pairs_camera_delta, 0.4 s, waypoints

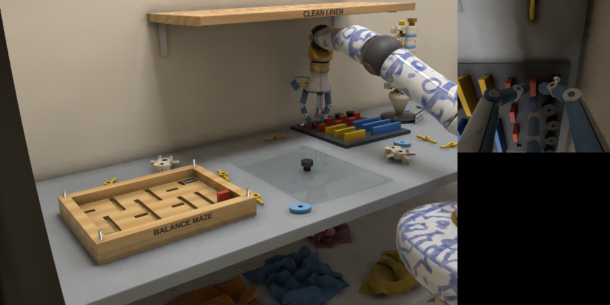R 271 -102 1535, -2 95 30, 0 -30 95, 20, tips 0 -18 146, 15 9 146, -16 9 146. Base. Camera 433, -3 -95 -32

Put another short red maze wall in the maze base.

position x=+0 y=+6 z=+2 rotation rx=+0.9 ry=+0.8 rz=-2.3 grip=-12 thumb thumb_x=+0 thumb_y=+6 thumb_z=+0 index index_x=-6 index_y=-3 index_z=+0 middle middle_x=+6 middle_y=-3 middle_z=+0 | base forward=+1 left=+0 turn_left=+0.0
